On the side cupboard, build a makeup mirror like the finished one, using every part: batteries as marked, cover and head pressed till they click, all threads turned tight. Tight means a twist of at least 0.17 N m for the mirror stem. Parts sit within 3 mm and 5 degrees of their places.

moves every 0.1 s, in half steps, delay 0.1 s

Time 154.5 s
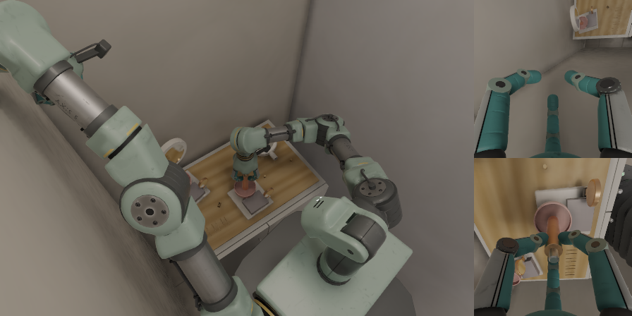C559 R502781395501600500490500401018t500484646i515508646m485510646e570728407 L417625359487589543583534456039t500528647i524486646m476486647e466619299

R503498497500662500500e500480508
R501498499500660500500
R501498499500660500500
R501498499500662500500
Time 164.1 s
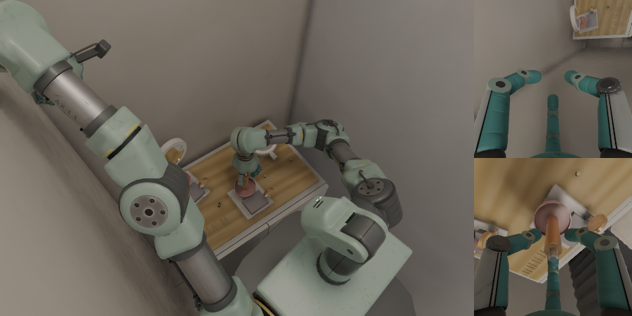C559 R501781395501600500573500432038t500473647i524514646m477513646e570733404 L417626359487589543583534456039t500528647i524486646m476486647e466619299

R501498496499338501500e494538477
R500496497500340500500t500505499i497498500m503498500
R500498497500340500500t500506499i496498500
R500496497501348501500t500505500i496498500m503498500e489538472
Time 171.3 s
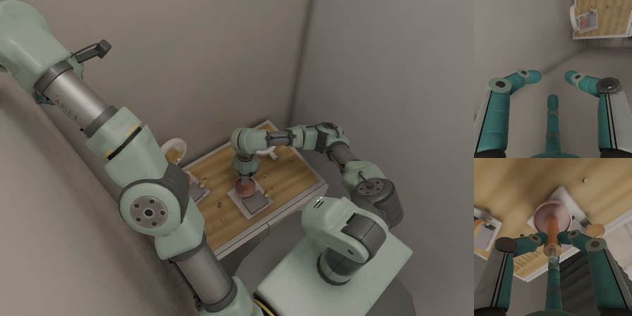C559 R502782395500600500573500431018t500483646i515507646m485510646e570735403 L417625359487589543583534456039t500528647i524486646m476486647e465619299

R501504499501642499500t500525486i469484477m530480477
R501504499500642500500
R501504499500642500500i468484476m529479477e497484508
R501504499500642500500
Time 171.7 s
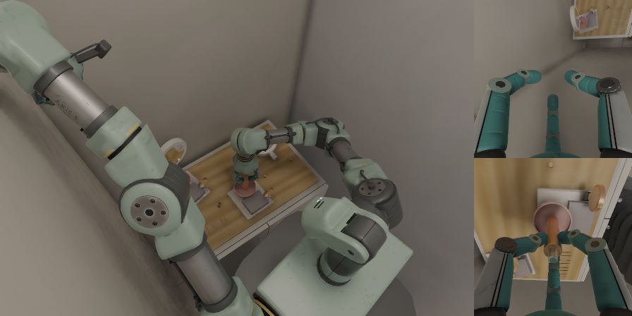C559 R502782395501600500503500400018t500483646i515507646m486510646e570731405 L417626359487589543583534456039t500528647i524486646m476486647e466619299

R501504499499644499500
R501504499499644499500
R501504499499644499500e497486506
R501504499501642499500
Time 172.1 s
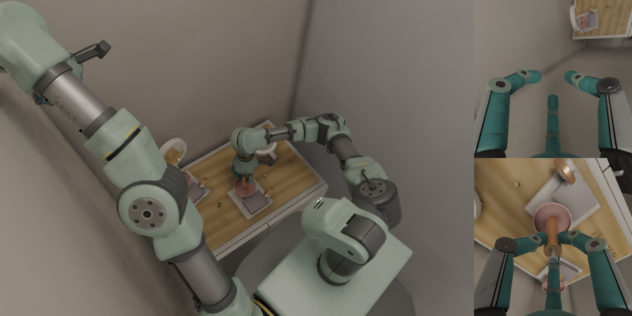C559 R502782395500600499432500427018t500483646i515507646m486510646e570727407 L417626359487589543583534456039t500528647i524486646m476486647e465620298

R500504500501642499500i468485476m528478477
R500504500501642499500
R500504500500636500500e499490504
R500504500500600500500
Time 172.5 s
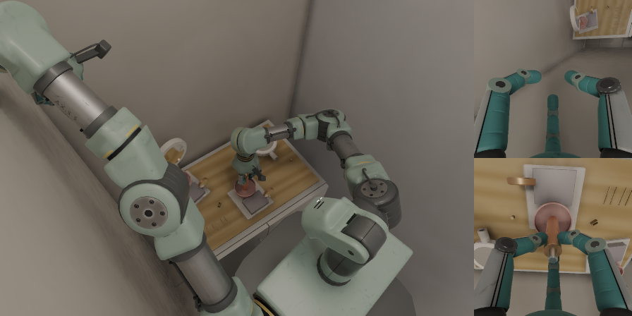C559 R501782395500600499400500496018t500483646i515507646m486510646e570724408 L417626359487589543583534456039t500528647i524486646m476486647e465619299

hold
R501504499500524500500
hold
Ri467486476m528477477
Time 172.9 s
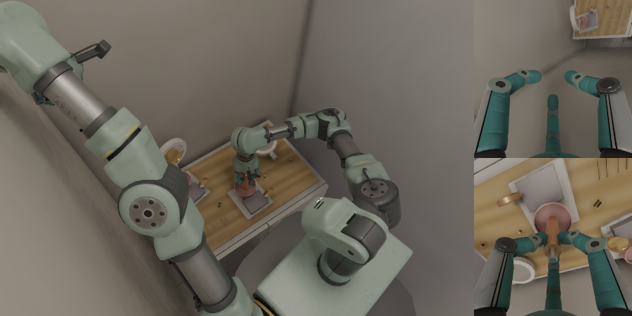C559 R501782395500600499404500530018t500483646i515507646m486510646e570723409 L417626359487589543583534456039t500528647i524486646m476486647e465620299

hold
R503504500500524500500
R503504500500564500500
R503504500500580500500
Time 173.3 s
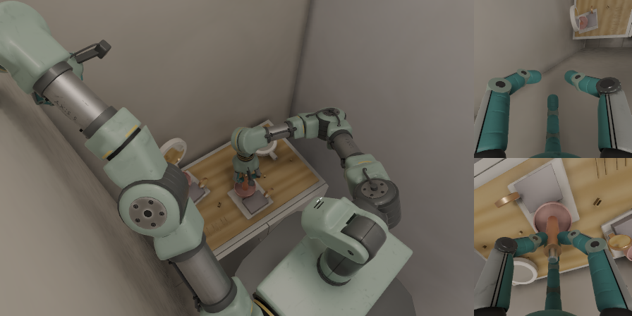C559 R501782395499600499407500536018t500483646i514507646m486510646e570723409 L417626359487589543583534456039t500528647i524486646m476486647e465620299

R501504499501562499500
Rm527476477
R501504499
hold
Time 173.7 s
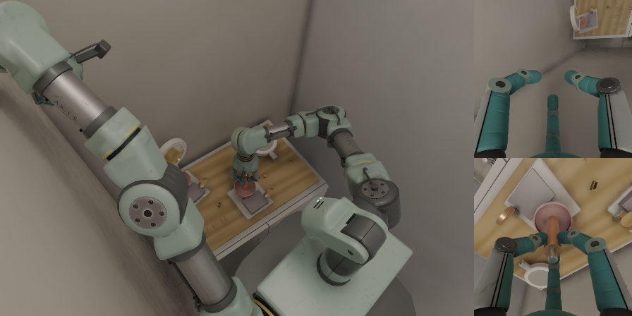C559 R501782395499600500422500562018t500483646i515507646m486510646e570721410 L417626359487589543583534456039t500528647i524486646m476486647e465620299

Ri466488476m526475477
R501504499500506500500
R503504500500526500500
R503504500500546500500
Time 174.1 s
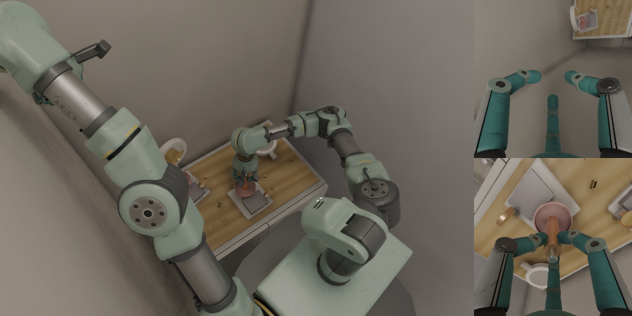C559 R501782395499600499423500564018t500483646i515507646m486510646e570721410 L417626359487589543583534456039t500528647i524486646m476486647e465620299

R503504500500544500500
hold
R501504499500514500500i465489476m525473477
hold
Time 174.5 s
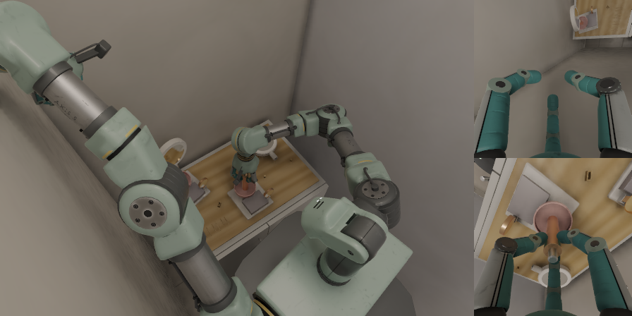C559 R501782395499600499437500578018t500483646i515506646m487511646e570720410 L417626359487589543583534456039t500528647i524486646m476486647e465620299

hold
hold
R501504499500518500500t501525486i464491476m524472477
R501504499500532500500
R501504499500530500500
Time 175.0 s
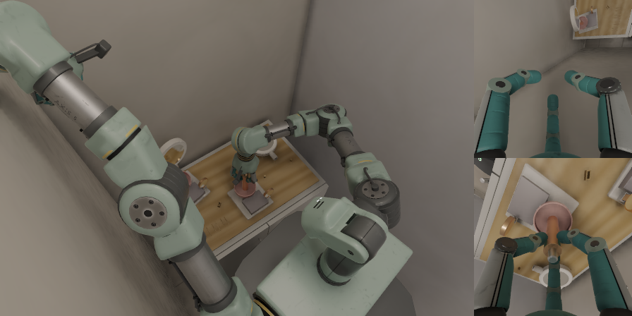C559 R501782395499600499439500579018t500483646i515506646m487510646e570720410 L417626359487589543583534456039t500528647i524486646m476486647e465620299

hold
Rt501525486i464492476m523471477
hold
hold
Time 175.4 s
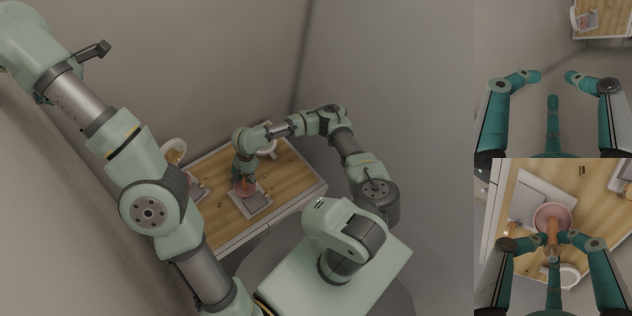C559 R501782395499600499449500586018t500483646i515506646m487511646e570719410 L417626359487589543583534456039t500528647i524486646m476486647e465620299

Rt501521489i469493481m520473481
Rt501514494i477497488m511478489
Rt501488505i502506503m491493503
Rt500458507i532522507m461519507
R503504497500504497500t500442501i552533502m454525504
Rt500457498i543524499m456530497
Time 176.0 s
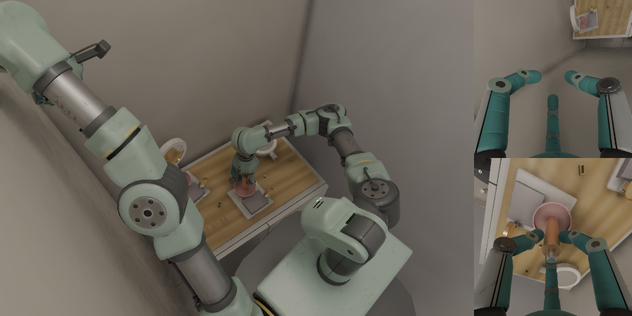C559 R501783395499600499449500586041t500468652i521513650m474510651e570720410 L417626359487589543583534456039t500528647i524486646m476486647e465620299

Rt500476494i530517493m473518493
Rt500488496
Rt500492497
hold
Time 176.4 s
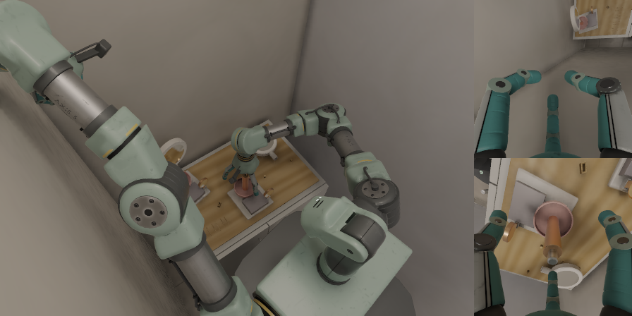C559 R501783395500600499450500587142t500421648i568539648m431539648e570720410 L417625359487589543583534456039t500528647i524486646m476486647e465619299

hold
R501472499t500506500i496498500m503498500e500492503
R501446499500498500500t500508502i493496503m507496503
R504420504501488501500t500522505i474485506m526485506
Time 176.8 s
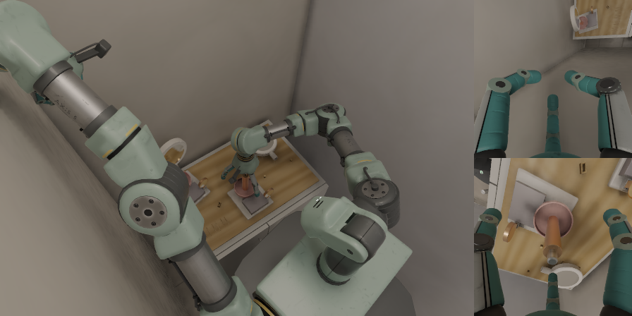C559 R501782395500600499450501587142t500418647i570540647m430540647e570719410 L417626359487589543583534456039t500528647i524486646m476486647e465619299

R507412513500472500500t500499499i501501499m499501499
R513424530500444500500i507504497
R515444544500418500500t500489497
R520468557501400501500e523506500
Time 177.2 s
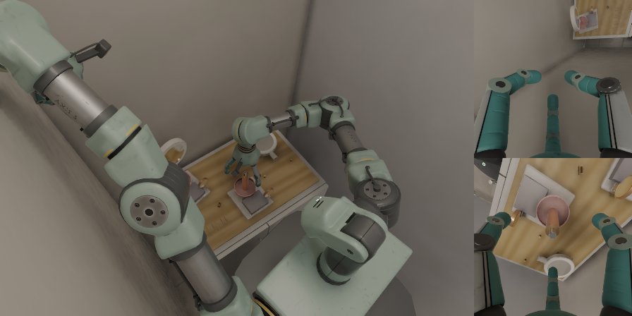C559 R502770397499600499439500580131t500425648i563536649m437536649e571712413 L417625359487589543583534456039t500528647i524486646m476486647e466619299

R521486561501390501500e524520496
R522500562500386500500e521530493
R522506562500386500500e517530492
R524512561501386501500e516534490
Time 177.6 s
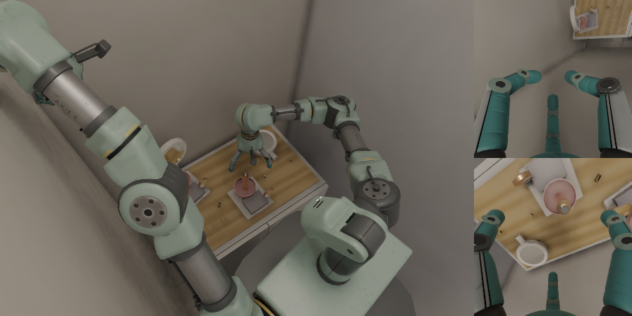C559 R505766407499600499406499533142t500421647i568539647m432539647e576713413 L417626359487589543583533456039t500528647i524486646m476486647e465619299

R522518560501386501500e513538487
R521522561501386501500e509540486
R521526561503386500500e503540486
R521528561503386500500e501540484
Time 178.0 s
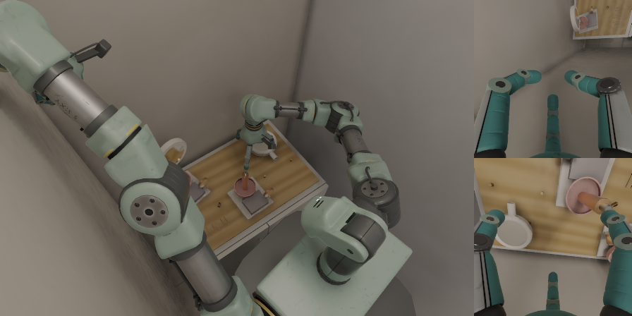C559 R509769417499600499404499471142t500421647i568539647m432539647e579719411 L417626359487589543583534456039t500528647i524486646m476486647e466619299

R521530561503388500500e497542483
R522534560501388501500
R522536560501388501500
R522540560501388501500
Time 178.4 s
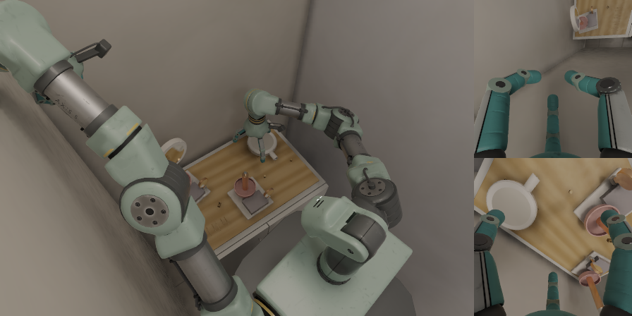C559 R512774428500600499439499420142t500421647i568539647m432539647e579725408 L417626359487589543583534456039t500528647i524486646m476486647e466619299

R522544560503390500500
R521548558503390500500
R521552558503390500500
R520556557501392501500
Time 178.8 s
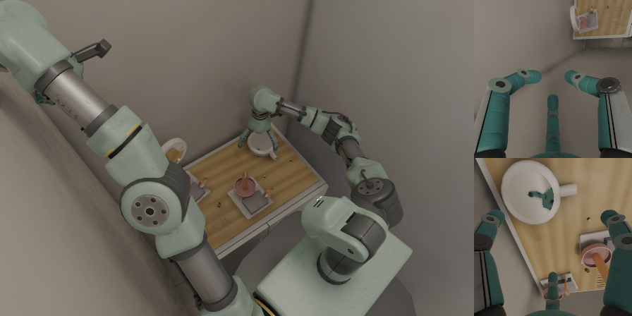C559 R516782438500600499496499400142t500421647i568539647m432539647e578730406 L417625359487589543583534456039t500528647i524486646m476486647e466619299

R521562555501394501500
R520570551501402501500
R518576544503414500500
R513572533503436500500
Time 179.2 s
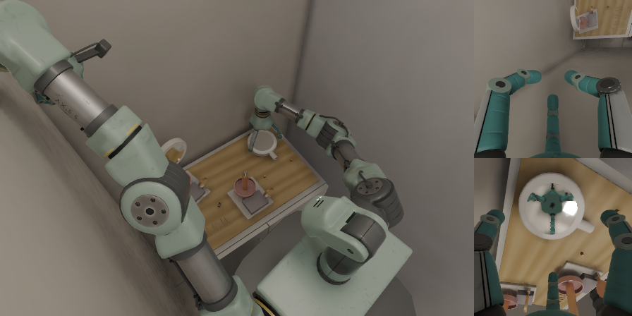C559 R519792448500600499552499415142t500421647i568539647m432539647e574734404 L417626359487589543583534456039t500528647i524486646m476486647e466619299

R508562520503456500500
R504540507
hold
hold
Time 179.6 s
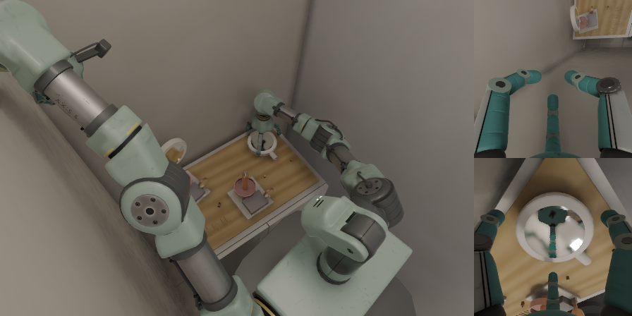C559 R521803453500600499575499434142t500421647i568539647m432539647e570737402 L417626359487589543583534456039t500528647i524486646m476486647e466619299

hold
R500496497
hold
hold
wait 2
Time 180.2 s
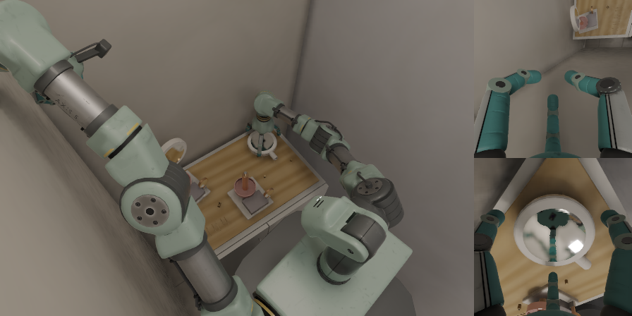C559 R521804453500600500576500435142t500421647i568539647m432539647e569737402 L417626359487589543583534456039t500528647i524486646m476486647e466619299

hold
R500494494
hold
R500494494
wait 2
R503508494
R504522493t500504500i497498500m504498500
R504532490t500505500i496498500
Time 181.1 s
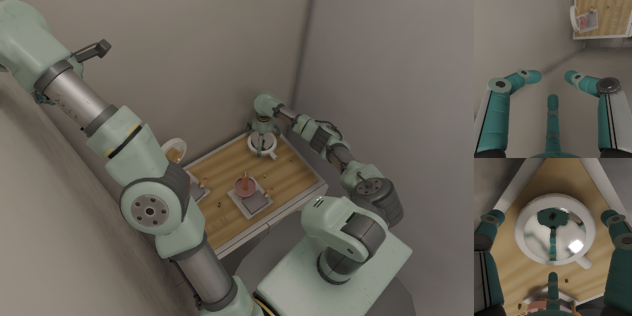C559 R521804453500600500576500435142t500421647i568539647m432539647e570737402 L417626359487589543583534456039t500528647i524486646m476486647e466619299

R504532493t500505500i496498500m504498500
R503522494t500503500i497498500m504498500
Rt500502500i497498500m504498500
Rt500502500i497498500m504498500
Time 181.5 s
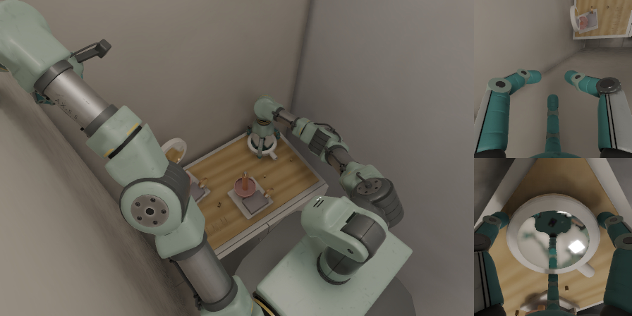C559 R521810452500600500576500435131t500427647i563537647m437537647e568739401 L417626359487589543583534456039t500528647i524486646m476486647e466619299

Rt500503500i497498500m503498500
Rt500503500i501501500m499500500
Rt500507501i489494502m511493502
Rt500526502i464479500m536479499
Rt500544498i443467489m557467488
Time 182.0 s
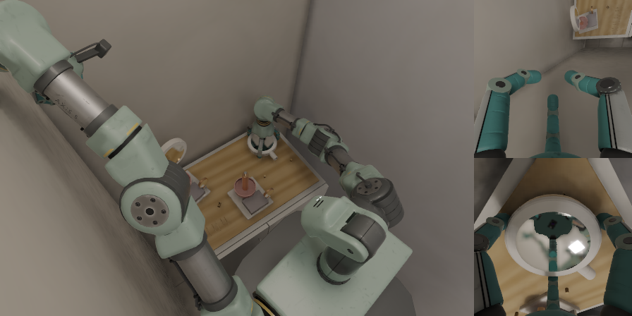C559 R521811452500600500576500435124t500430647i561535647m440534647e568739400 L417626359487589543583534456039t500528647i524486646m476486647e466619299

Rt500550495i438464484m561465483
hold
R500484494501500501500
R499462490503500503500i439464483
R496438482510500507500m560465482
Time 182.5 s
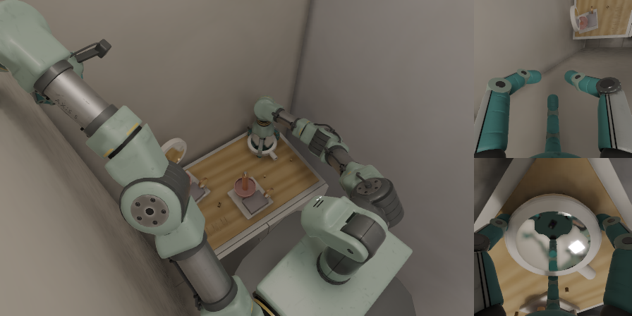C559 R521810452500600500576500435121t500431647i560535647m442534647e569739400 L417626359487589543583534456039t500528647i524486646m476486647e466619299

R493422467518500513500
R489414452527498519500
R486410438534498523500
R483406426539498528500e595514482
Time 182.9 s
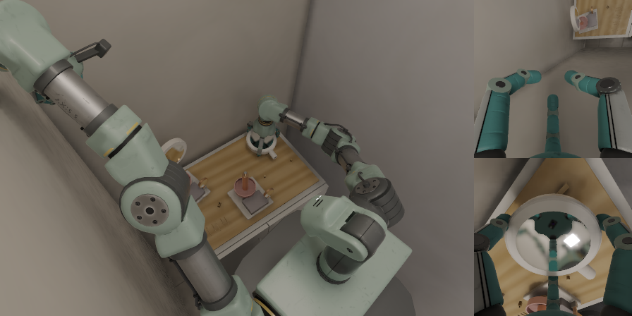C559 R520799448493599511575513436121t500431647i560535647m442534647e580740401 L417625359487589543583534456039t500528647i524486646m476486647e466619299

R481404418544498533500
R478404415545498534500
R476406414548498534500
R476410414548498534500
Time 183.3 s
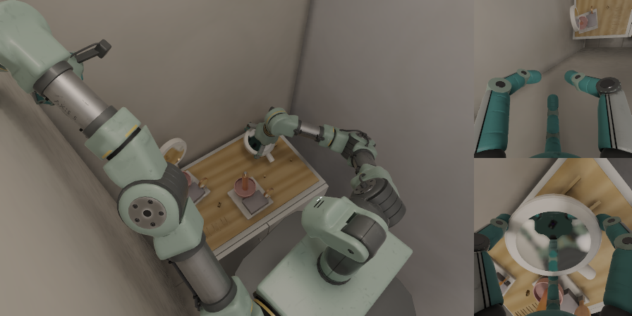C559 R516784436476591535571541443121t500431647i560535647m442534647e596742397 L417626359487589543583534456039t500528647i524486646m476486647e465620298

R475414412548498534500e530534462
R476416414548498534500e516544456
R475418415549498536500
R475420415549498536500
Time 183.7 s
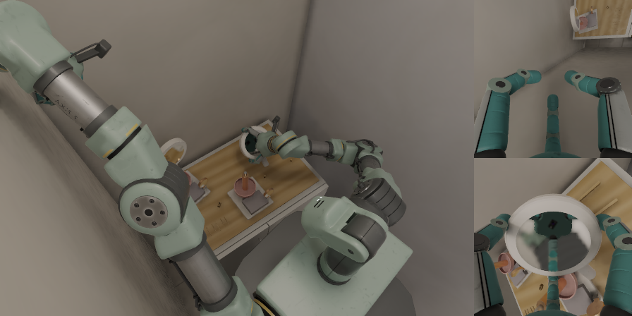C559 R512770424460572557562567458121t500431647i560535647m442534647e602746392 L417626359487589543583534456039t500528647i524486646m476486647e465619299

R474422414552500536500
R474424414552500536500
R475426415552500536500
R475430415552500536500
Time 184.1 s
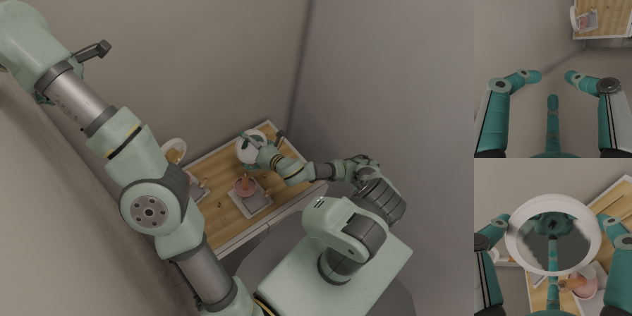C559 R507757411448544573547586481121t500431647i560535647m442534647e601755383 L417626359487589543583534456039t500528647i524486646m476486647e465619299

R478438418552500536500i439463483m561466482
R478450424548500534500
R483468438541500527500
R487488453531500520500
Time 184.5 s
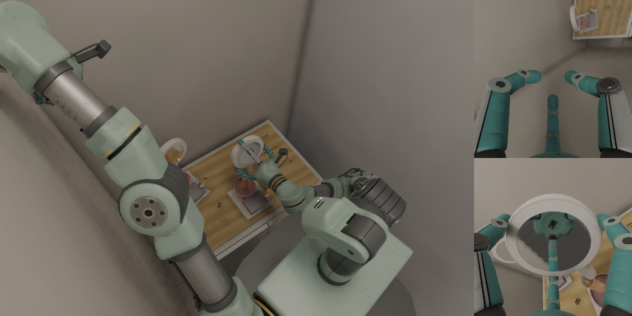C559 R503748398443513581529596505121t500432647i560535647m442535647e599763374 L417626359487589543583534456039t500528647i524486646m476486647e465620299

R493498470
hold
R499496493503498503500
hold
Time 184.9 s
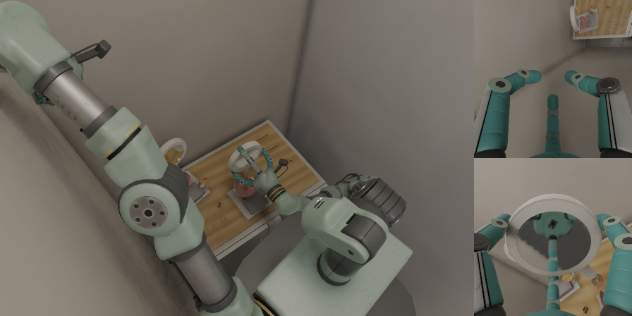C559 R502747394443501582523596515121t500432647i560535647m442535647e598765371 L417626359487589543583534456039t500528647i524486646m476486647e465620299

hold
hold
R501506499501500501500
R503514497
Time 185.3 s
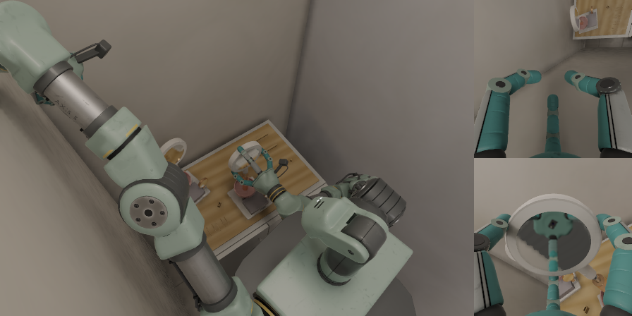C559 R502747394442500581522596516121t500432647i560535647m442535647e598765371 L417626359487589543583534456039t500528647i524486646m476486647e465620299

R503518497
R503516497
R501518499
R501522499
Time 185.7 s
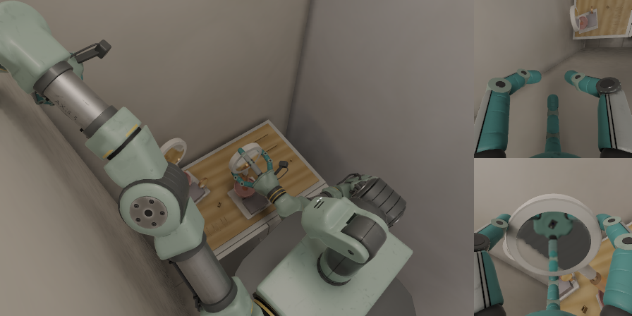C559 R502750394442500581522596516121t500432647i560535647m442535647e600765371 L417626359487589543583534456039t500528647i524486646m476486647e465620299

R501528499
R500536500500500500500
R499534501
R497538503m560467483
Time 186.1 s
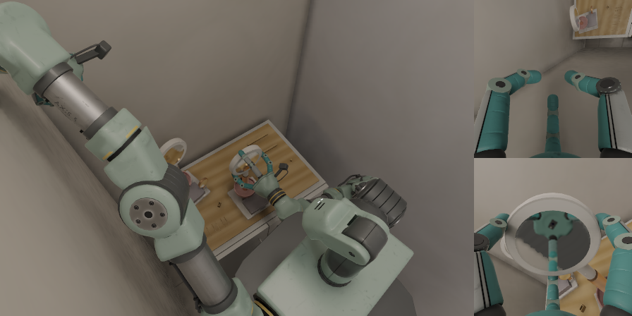C559 R502753394442499582521596516121t500429647i560533647m443533647e601765370 L417626359487589543583534456039t500528647i524486646m476486647e465620299

R497534503t500551495i438467483m559467482
hold
hold
hold
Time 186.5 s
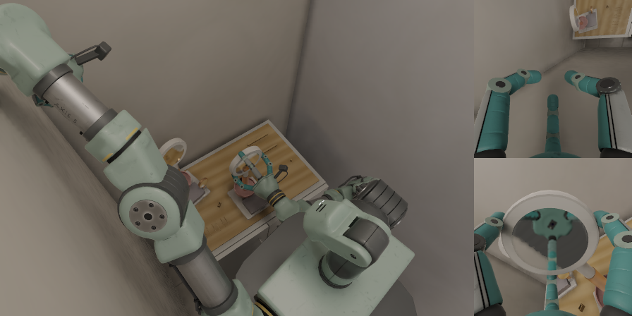C559 R502755394442499582520597516121t500425645i561529647m444529647e601765370 L418626358487589544583534456039t500528647i524486646m476486647e465620299

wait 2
R499504501
R500492500
R500490500
hold
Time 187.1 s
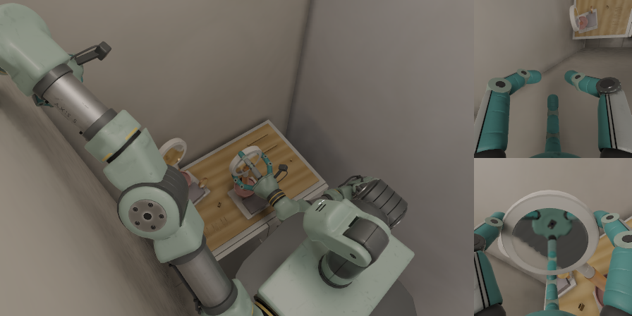C559 R502755394442500582521597515121t500426646i561530647m444530647e601765370 L417626359487589543583534456039t500528647i524486646m476486647e464620299

Rt500551497i438468484
hold
R500496497
Ri439465483m559467483
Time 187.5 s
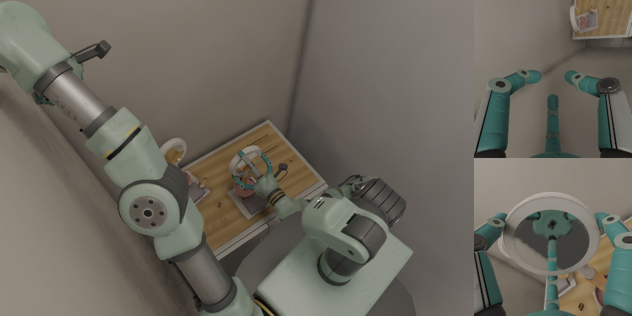C559 R502754394442500581522596515121t500428646i560532647m443531647e601765370 L417626359487589543583534456039t500528647i524486646m476486647e465620299

R500498497t500526502i467481499m532482498
R500500497t500499500i500500501m500499500
R499502499t500498500i501501500m499500500
Rt500498500i502501500m498501500
R506500492t500498500i502501500m498502501
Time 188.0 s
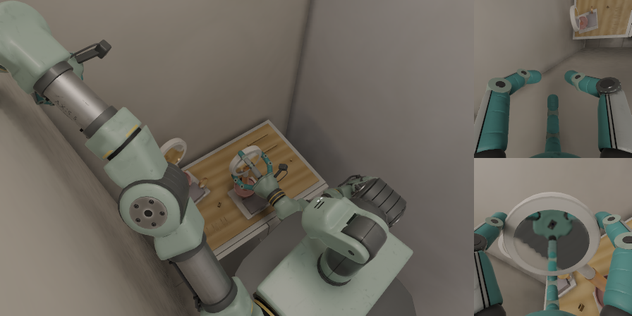C559 R502754394442500582521596516126t500426646i562533647m441532647e601765369 L417626359487589543583534456039t500528647i524486646m476486647e465620299

R514500477t500494500i506504500m494504500
R524498465506500494500t500492500i508506500m492506500
R533498453513500485500t500496501i504505500m493505500
R540498444523500469500t500500501m496503500
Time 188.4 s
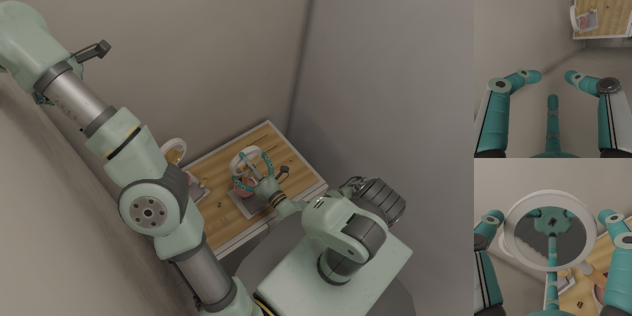C559 R504755392442499581522596516140t500419646i569537647m435537647e602766368 L417626359487589543583534456039t500528647i524486646m476486647e465620299

R547498431533500453500t500503501e520500486
R548498430537502449500t500502500e516500487
R541498439534502455500e514502489
R530498456526500466500
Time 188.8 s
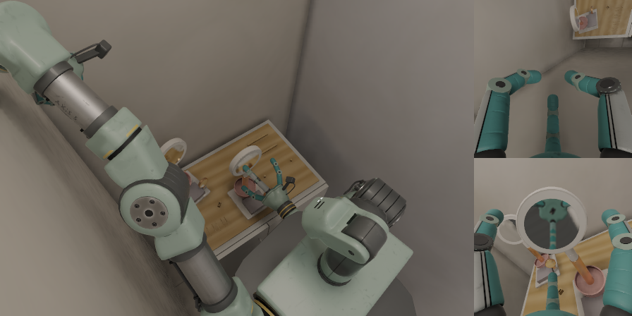C559 R511755382442499581541586530142t500420647i569540647m431539647e606766365 L417626359487589543583534456039t500528647i524486646m476486647e465619299

hold
R509496489
hold
hold
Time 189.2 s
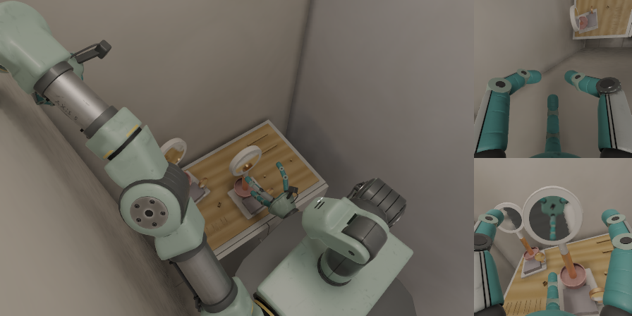C559 R514755377442499581553575539142t500420646i569540647m431539647e608766364 L417626359487589543583534456039t500528647i524486646m476486647e465620299

hold
R500498497
hold
R500500497
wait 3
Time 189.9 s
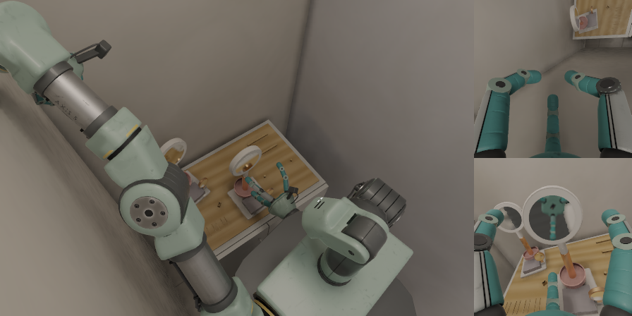C559 R514755377442499581553575539142t500420646i569540647m431539647e608766364 L417626359487589543583534456039t500528647i524486646m476486647e465620299

hold
hold
hold
hold
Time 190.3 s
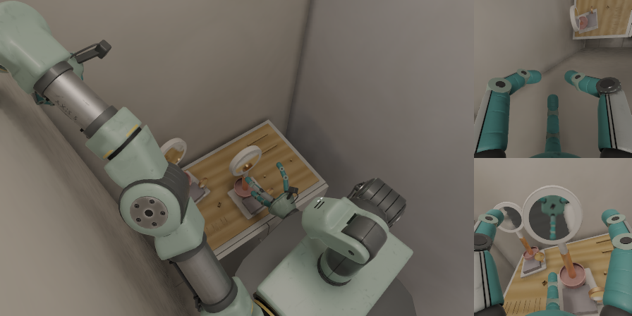C559 R514755377442499581553575539142t500420646i569540647m431539647e608766364 L417626359487589543583534456039t500528647i524486646m476486647e465620299

hold
hold
hold
hold
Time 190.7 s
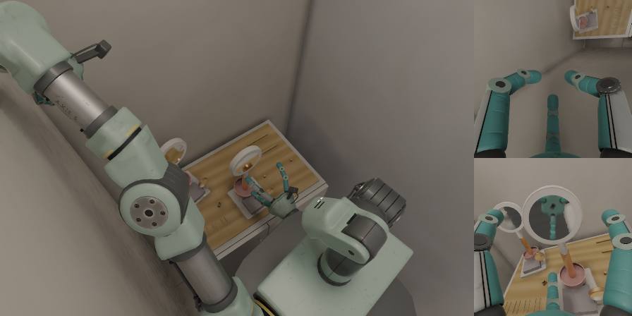C559 R514755377442499581553575539142t500420646i569540647m431539647e608766364 L417626359487589543583534456039t500528647i524486646m476486647e465620299

done
